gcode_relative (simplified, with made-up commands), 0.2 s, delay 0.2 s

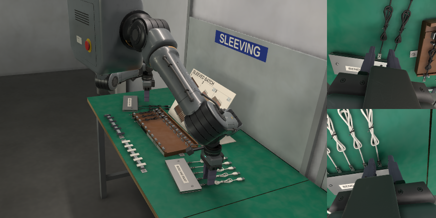R 260 -356 39, 0 0 -100, -30 -95 0, 30. L 446 434 58, 0 0 -100, -49 -87 0, 30. Base. Camera -497 -1113 809, 52 75 -41, 83 -55 4

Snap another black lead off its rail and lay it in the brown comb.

T2 G91 G1 X5.2 Y-3.3 Z-7.4
